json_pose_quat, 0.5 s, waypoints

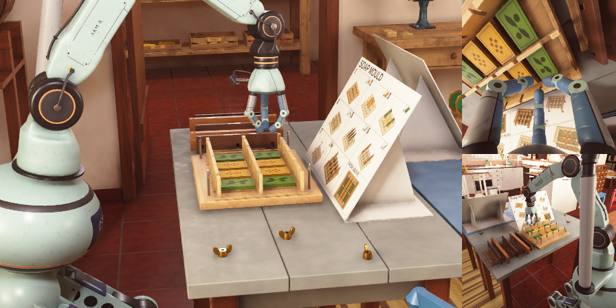R 461 75 109, -2 -7 -100, 89 46 -5, 18, tips 0 -18 145, 14 8 144, -14 8 144. Base. Camera 209 -1676 622, 9 95 -31, 99 -10 -3
{"arm": {"position": [0.461, 0.075, 0.109], "rotation": [0.011, 0.517, 0.855, -0.036], "gripper": 0.018, "thumb": [0.000, -0.018, 0.145], "index": [0.014, 0.008, 0.144], "middle": [-0.014, 0.008, 0.144]}, "base": [0.000, 0.000, 0.000]}

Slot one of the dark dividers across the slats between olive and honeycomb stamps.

{"arm": {"position": [0.381, 0.180, 0.103], "rotation": [0.000, 0.096, 0.995, -0.004], "gripper": 0.012, "thumb": [0.000, -0.017, 0.146], "index": [0.013, 0.008, 0.145], "middle": [-0.013, 0.007, 0.145]}}
